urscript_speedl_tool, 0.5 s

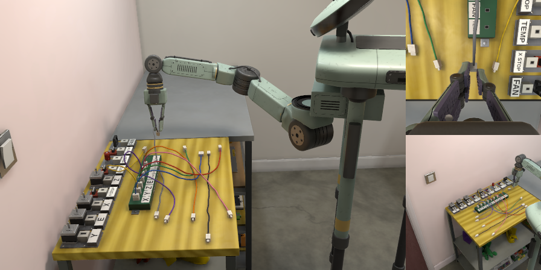R -209 641 1496, -1 98 -18, -100 0 2, 12. Base. Camera 754, -2 42 91, 100 5 0

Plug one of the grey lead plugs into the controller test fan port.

speedl(in_tool([0.159, 0.048, 0.058, 0.01, 0.80, 0.00]), a=5)
rq_move(255)
set_base([0.000, 0.000, 0.000])
